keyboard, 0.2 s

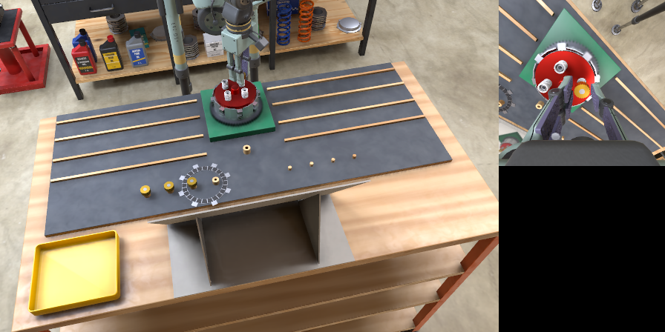R -46 784 937, 0 100 0, 59 0 81, 30. Base. Camera 926, -2 79 61, 100 3 0

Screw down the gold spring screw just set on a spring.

> q26
